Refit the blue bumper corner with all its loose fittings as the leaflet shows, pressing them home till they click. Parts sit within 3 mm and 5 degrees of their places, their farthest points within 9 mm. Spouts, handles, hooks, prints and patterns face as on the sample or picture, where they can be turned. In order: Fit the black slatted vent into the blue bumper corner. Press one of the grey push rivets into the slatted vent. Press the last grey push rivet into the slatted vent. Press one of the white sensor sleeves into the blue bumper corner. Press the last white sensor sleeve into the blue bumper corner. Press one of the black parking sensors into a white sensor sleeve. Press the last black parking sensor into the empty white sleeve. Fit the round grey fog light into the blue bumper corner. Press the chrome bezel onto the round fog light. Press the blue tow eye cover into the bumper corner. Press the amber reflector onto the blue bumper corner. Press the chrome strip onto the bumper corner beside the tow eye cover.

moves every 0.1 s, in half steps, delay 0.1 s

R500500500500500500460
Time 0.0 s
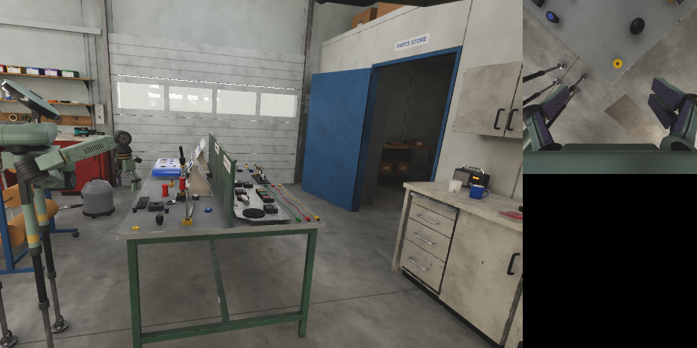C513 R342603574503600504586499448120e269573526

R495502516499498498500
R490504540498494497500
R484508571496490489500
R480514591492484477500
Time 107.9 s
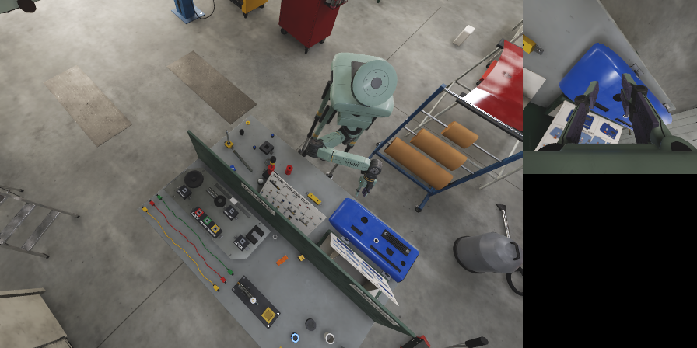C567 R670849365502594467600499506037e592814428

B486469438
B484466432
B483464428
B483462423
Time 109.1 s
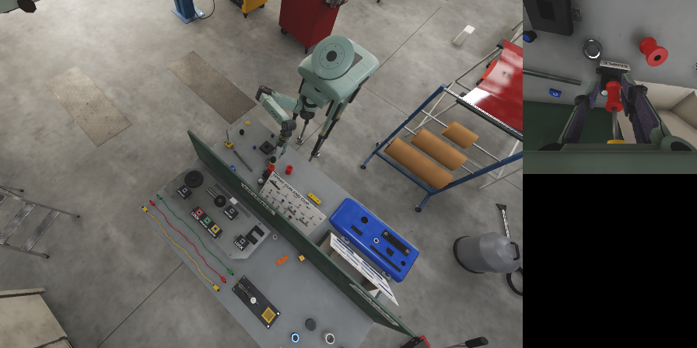C567 R537849438482594472583499444037e513814535

B483464427
B485466433
B487469439
B488473445
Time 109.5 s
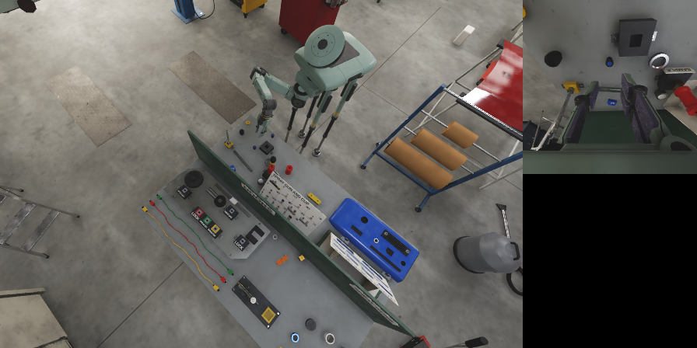C567 R507849480477594477569499427037e504814580

B489476451
B491479457
B493482465
R500500498502500500500 B495486474
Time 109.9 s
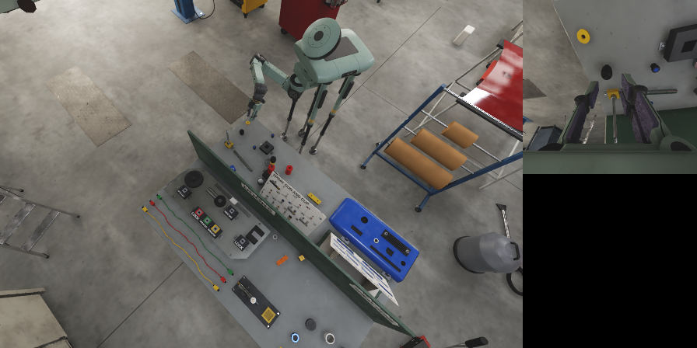C567 R491849511474594480557499418037e504814611

R500500498 B496491482
B498495490
hold
B502498501
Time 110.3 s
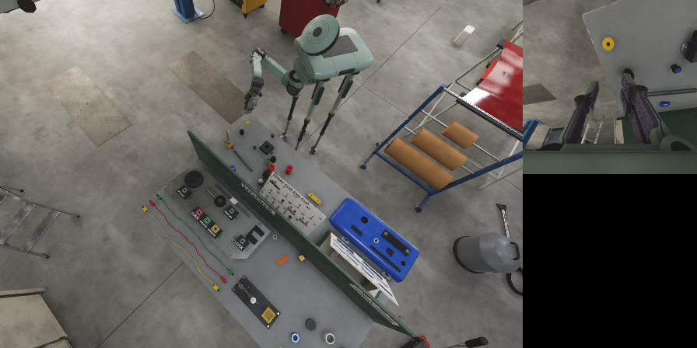C567 R487848525472595483552500415037e505813623

B503495504
B505492505
B507489507
B509487509
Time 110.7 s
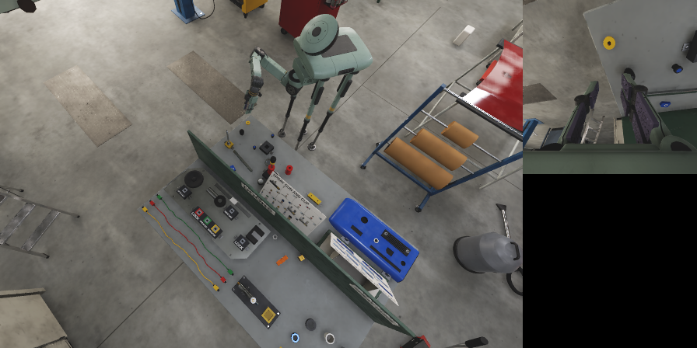C567 R486849525473595483553500415037e503813623

B511484511
B513482513
B514479515
B516477516
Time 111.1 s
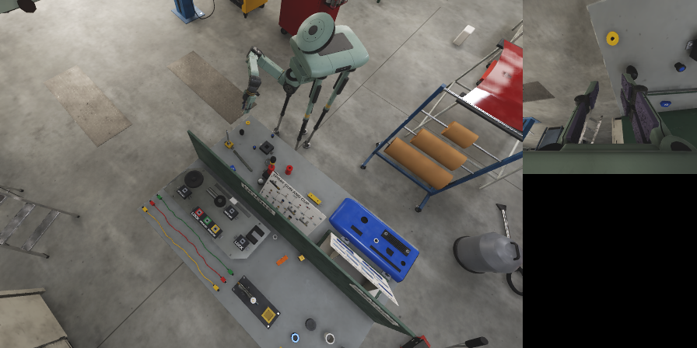C567 R482848525473595482556500417037e496813623

B518474518
B519473519
B521470521
B523468522
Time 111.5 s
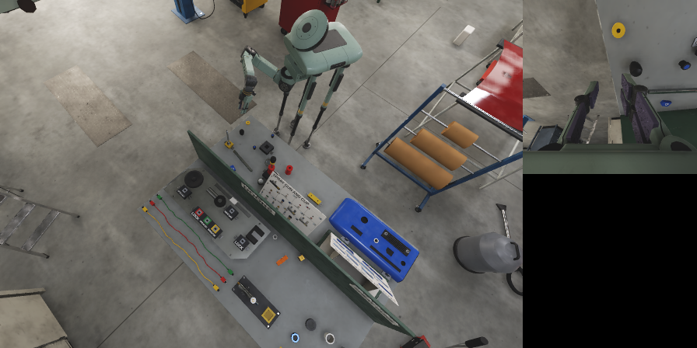C567 R475849524474595480560500420037e485813624

B524466524
B525465525
B526463527
B527462527
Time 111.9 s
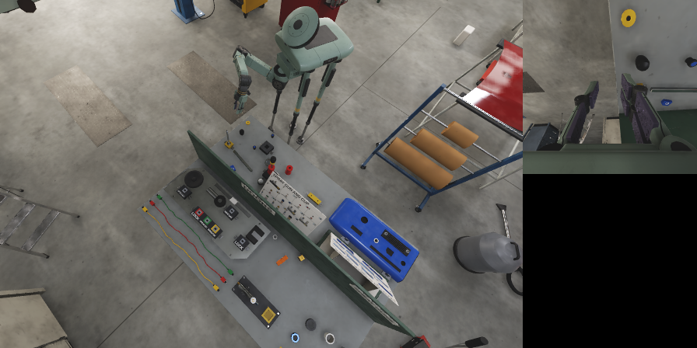C567 R467849524475595479565500424037e469813624

B529459529
B530459529
B530458530
B531457531
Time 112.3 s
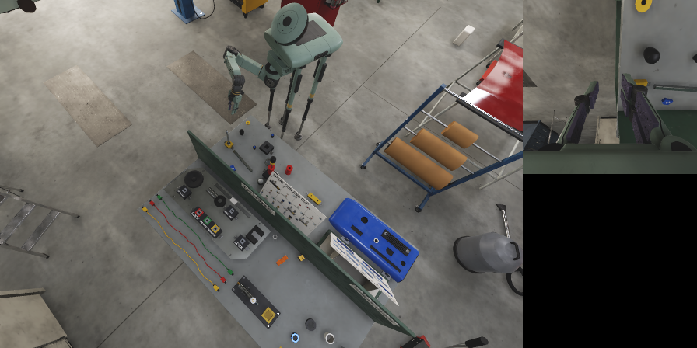C567 R457849522477595477571500430037e451813622

B532455532
B533454532
B533454532
B533455532
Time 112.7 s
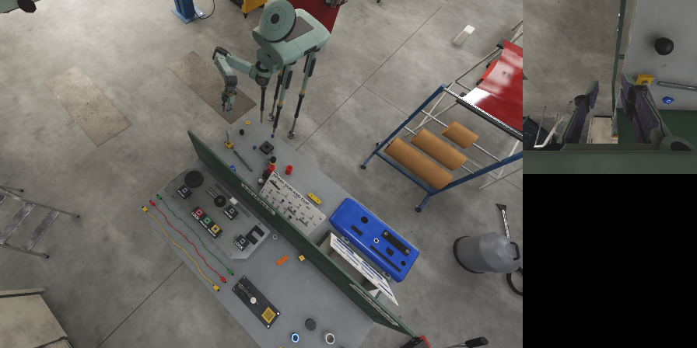C567 R446849519480595475578500437037e431813618

B533454533
B533454533
B533454533
B533454533
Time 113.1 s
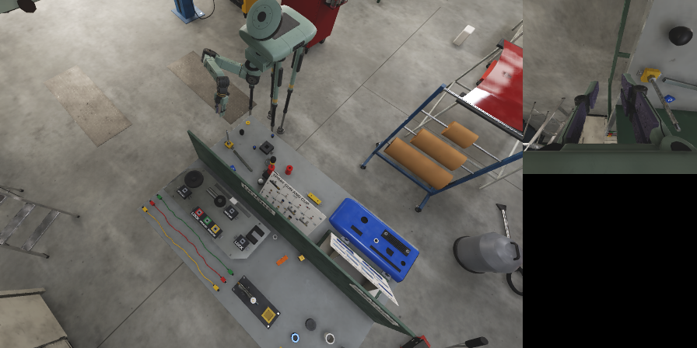C567 R435849515482595473583500445037e410813612

B533455532
B532455532
B531456531
R502500500 B531457531
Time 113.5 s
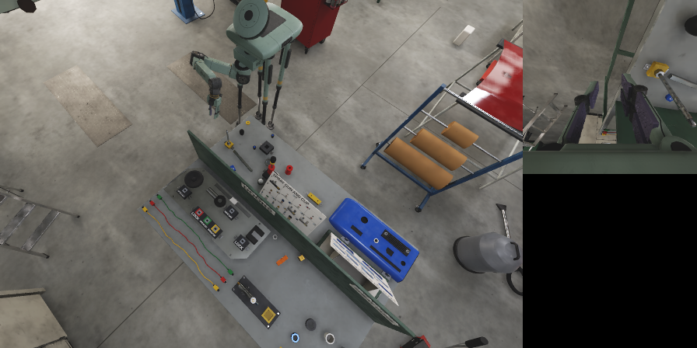C567 R424849510485595471588500453037e391813604

B531457530
B529459528
B528460528
B527463527
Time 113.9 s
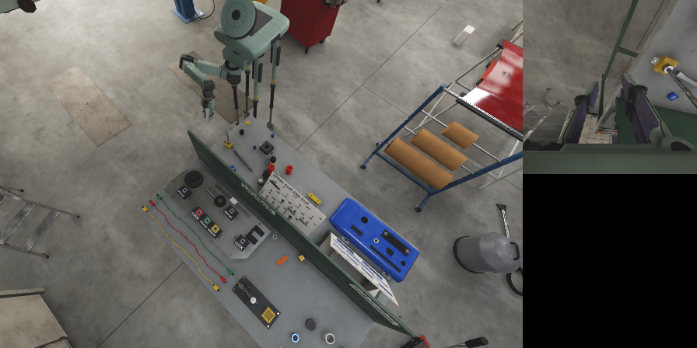C567 R415849505487595470592500461037e373813595

B526464526
B525465525
B524466524
B522468522
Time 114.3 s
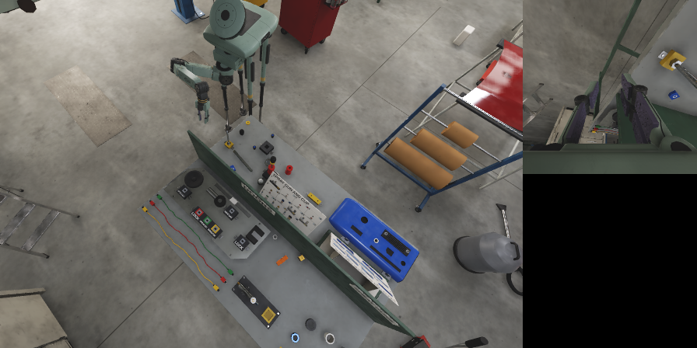C567 R407849499490595469595500468037e358813586

B521471521
B519473519
B517475518
B515477516
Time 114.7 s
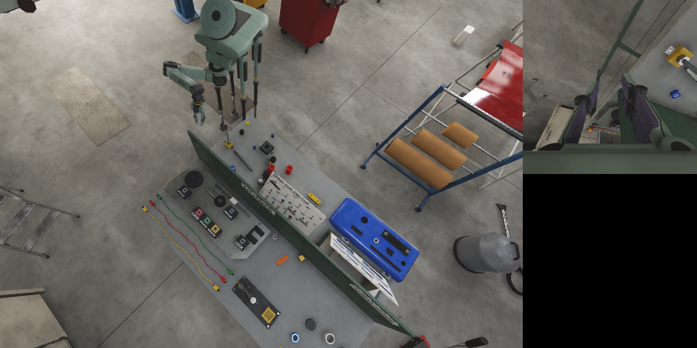C567 R402849494492595469597500474037e347813578

B514480514
B513482512
B511485511
B509487509
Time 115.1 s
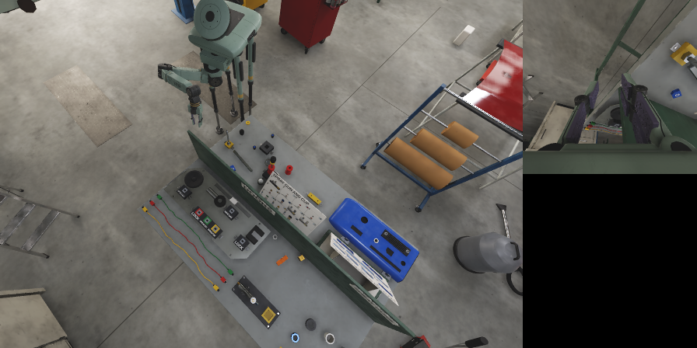C567 R398849491493595468598500479037e340813572

B507490507
B505493505
B503496503
hold
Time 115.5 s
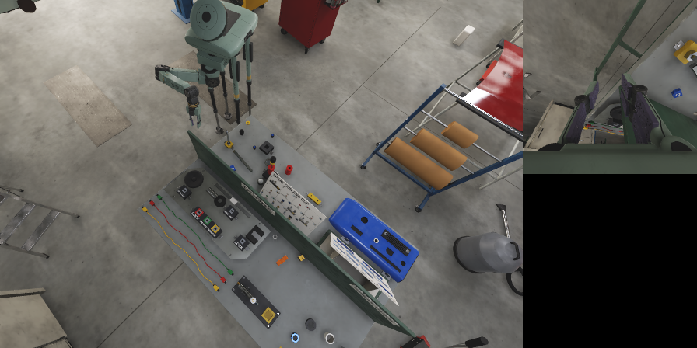C567 R396849489494595468598500481037e336813569

B501499501
B504497501
B508495501
B511493502
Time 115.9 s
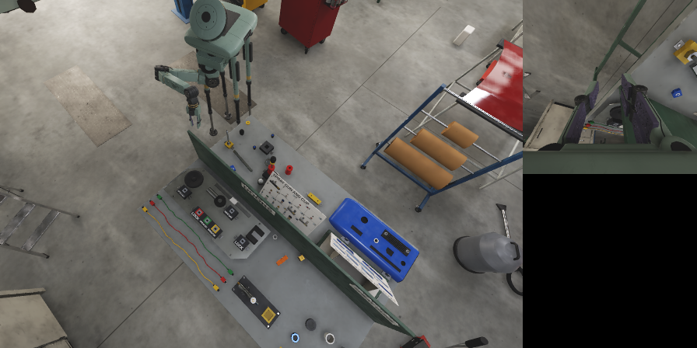C567 R395848488494595468598500481037e335813568

B514492502
B517490503
B520488503
B524486504
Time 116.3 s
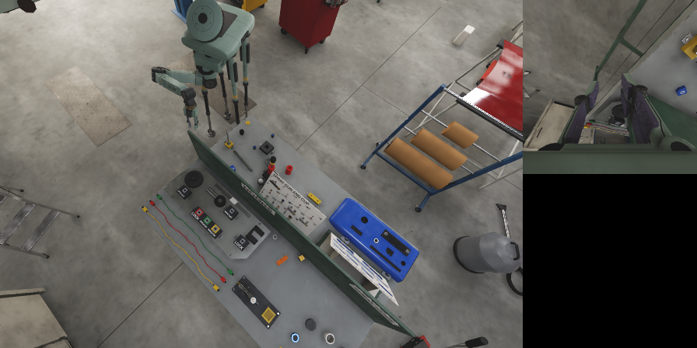C567 R391849484494595468598500482037e330813563

B527485505
B530483505
B532482505
B535480506
